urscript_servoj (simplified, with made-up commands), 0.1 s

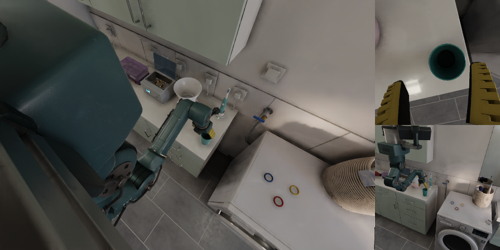R joints -96 -46 78 73 -1 -90 4, 26 355 1011, -1 26 -97, 100 3 0, 85. Torso joints 460. Base. Camera 159 52 1640, -30 38 -87, 78 62 0
servoj([-1.6820, -0.8069, 1.3544, 1.2787, -0.0200, -1.5643, 0.0785])
rq_move(20)
set_torso([0.460])
set_base([0.000, 0.000, 0.0000])

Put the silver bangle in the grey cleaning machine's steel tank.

servoj([-1.6816, -0.8089, 1.3547, 1.2802, -0.0185, -1.5649, 0.0783])
rq_move(21)
set_base([0.064, 0.003, -0.0011])
